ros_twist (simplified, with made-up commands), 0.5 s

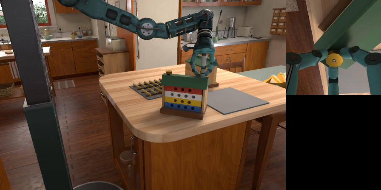R 574 -254 1119, -1 0 -100, 58 82 0, 25, tips 0 -20 152, 19 11 152, -18 11 151. Base. Camera -23 -971 1377, 36 86 -37, 92 -40 -3

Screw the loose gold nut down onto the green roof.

twist: {linear: {x: -0.001, y: 0.000, z: 0.000}, angular: {x: 0.02, y: -0.01, z: 1.82}}
gripper: {position: 0.031}
thumb: {thumb_x: 0.000, thumb_y: -0.007, thumb_z: -0.001}
index: {index_x: 0.005, index_y: 0.003, index_z: 0.000}
middle: {middle_x: -0.002, middle_y: 0.002, middle_z: -0.001}
cmd_vel: {linear: {x: 0.000, y: 0.000}, angular: {z: 0.000}}
